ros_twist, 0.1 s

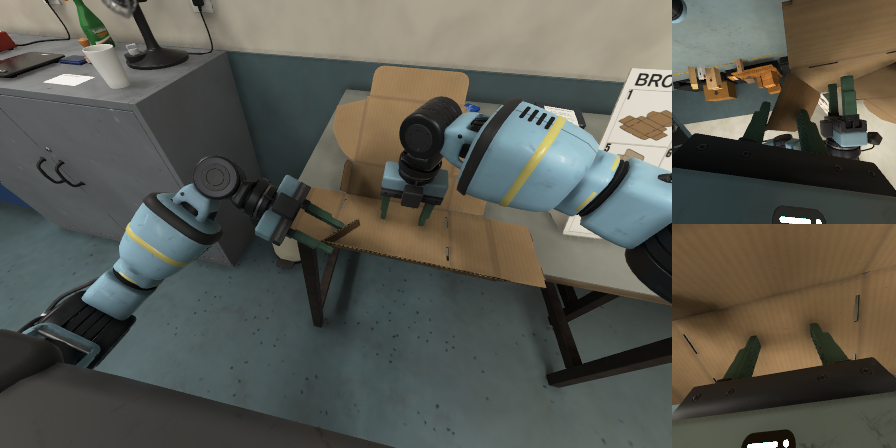R 602 -55 815, 6 0 -100, -6 -100 0, 70. L 488 78 855, -6 -89 -44, 91 -23 35, 38. Base. Head 11 49. Camera 217 15 1212, 64 13 -76, 20 -98 0

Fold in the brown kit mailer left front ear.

right_twist: {linear: {x: 0.000, y: 0.000, z: 0.000}, angular: {x: 0.00, y: 0.00, z: 0.00}}
right_gripper: {position: 0.070}
left_twist: {linear: {x: -0.012, y: -0.007, z: -0.005}, angular: {x: 0.00, y: 0.00, z: 0.00}}
left_gripper: {position: 0.006}
cmd_vel: {linear: {x: 0.000, y: 0.000}, angular: {z: 0.00}}
head: {pan: 0.00, tilt: 0.00}
